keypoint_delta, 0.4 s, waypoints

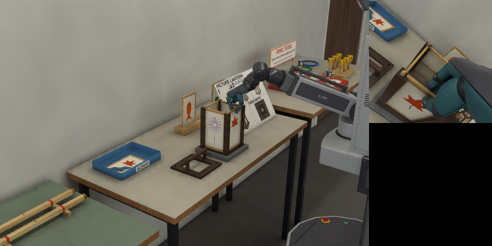R 228 814 2103, -2 100 -2, -81 0 58, 5, tips 14 36 122, 23 57 122, 5 56 123, -8 29 64, -17 32 56. Base. Camera 1820, 0 38 92, 100 0 0

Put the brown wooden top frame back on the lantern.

R472458480519500486482500512t501488501i500514501m500513500r500501507l500500509 B500499500
